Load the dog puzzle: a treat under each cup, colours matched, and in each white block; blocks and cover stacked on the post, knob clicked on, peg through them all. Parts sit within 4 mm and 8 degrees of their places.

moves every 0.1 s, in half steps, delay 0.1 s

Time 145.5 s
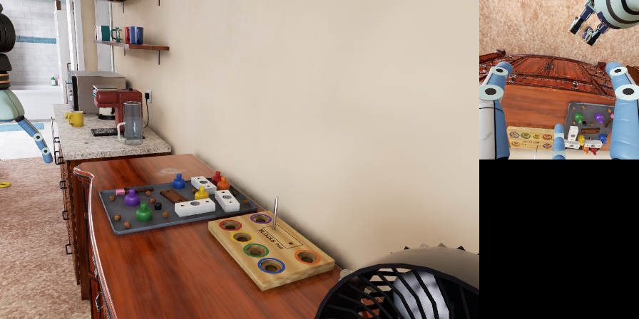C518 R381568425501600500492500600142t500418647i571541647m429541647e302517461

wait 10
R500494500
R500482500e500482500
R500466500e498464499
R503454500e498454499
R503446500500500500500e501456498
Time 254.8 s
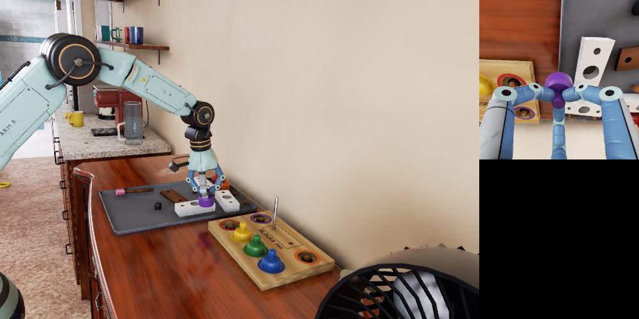C518 R484612501514599508500492600013t500484631i513507632m487507631e412519447

R625498484500510497500
R615498486501510498500
R601500488
R577506490500504497500
R546514495
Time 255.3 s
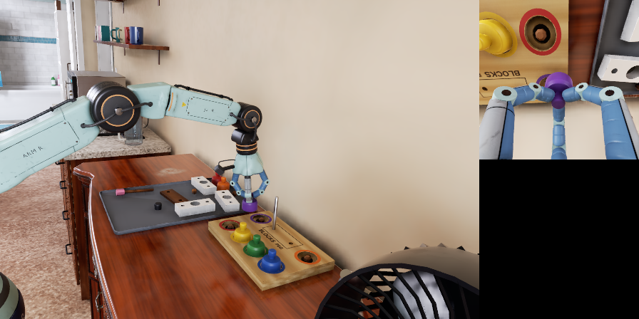C518 R516612497514599507508492599013t500484631i513507632m487507631e432545450

R523512500
R509506502
hold
hold
hold
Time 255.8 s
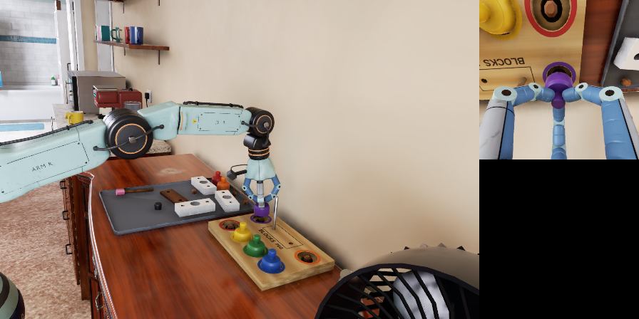C518 R522614496515599506509492599013t500484631i513507632m487507631e437557451

hold
R499516502
R497530500499500502500
R497532500
R500526500
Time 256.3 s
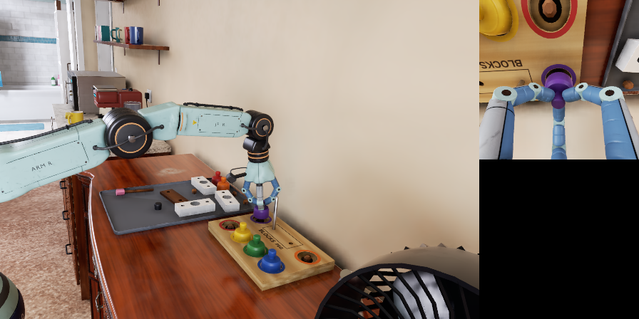C518 R522617496515599506509493599013t500484631i513507632m487507631e437557451

R500514500
hold
hold
R500488500
R500476500
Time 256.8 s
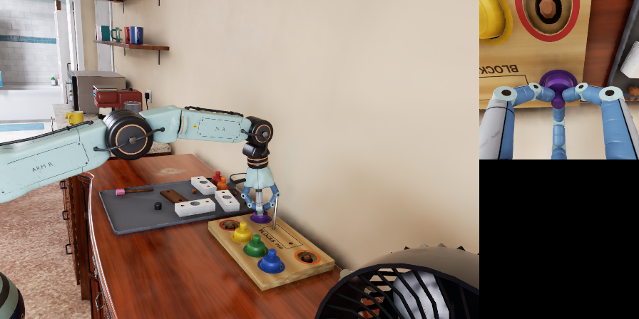C518 R522621496515599506509493599013t500484631i512507632m487507631e437558451

R500472500
R500478500t500505497i493496495m508496495
Rt500504498i495497497m507497497
hold
hold
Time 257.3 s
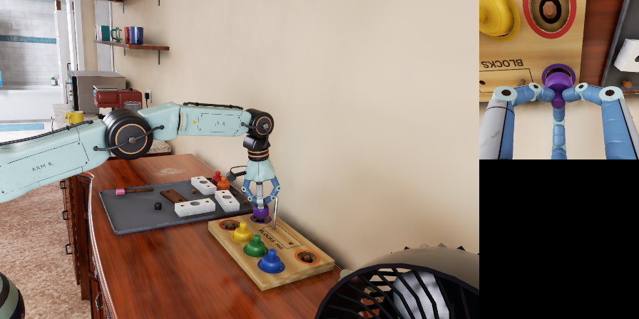C518 R522615496515599506509493599014t500484631i513507632m487507631e437557451

R501512498
R503524500
R503526500
R500522500
hold
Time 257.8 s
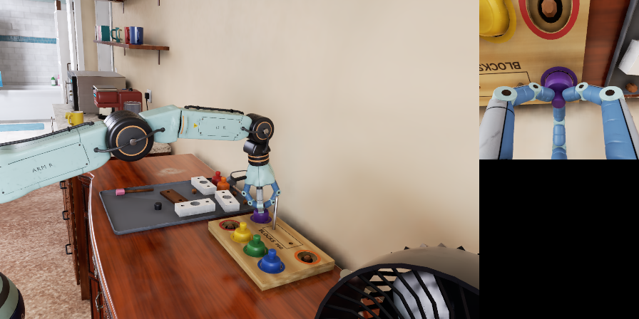C518 R522619496515599506509493599014t500484632i513507632m488507632e437558451

hold
R500502500
R500502500
Rt500503498i495497497m505497496
Rt500501499i498499499m502499499
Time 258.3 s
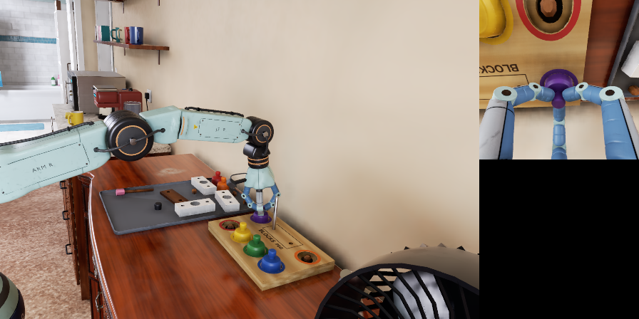C518 R522621496515599506509493599014t500484632i513507632m488507632e437558451

Rt500499500i501501500m499500500
Rt500497500i503502500m498502500
Rt500495500i505502500m496502500
Rt500491500i508505500m491505500
Rt500494500m493504500
Rt500497501
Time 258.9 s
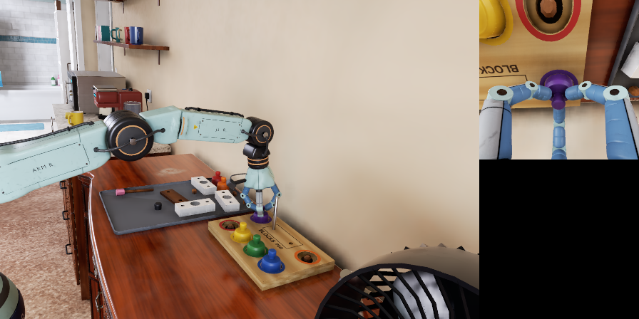C518 R522621496515599506509493599025t500478632i518509632m483510632e437558451

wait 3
Ri499500500
hold
hold
R500476500
R498450499
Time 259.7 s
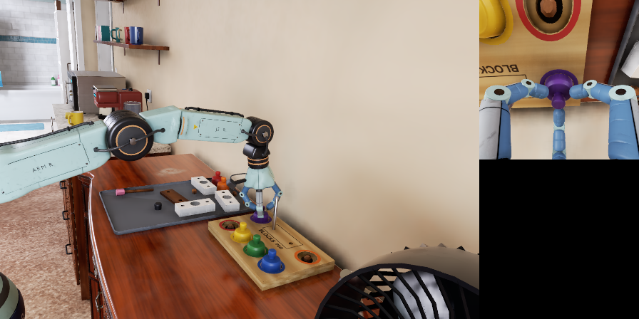C518 R522620496515599506509493599034t500475633i521513632m478513632e437558451

R492428497
R489420494
R489434494
R491458496
R495480496
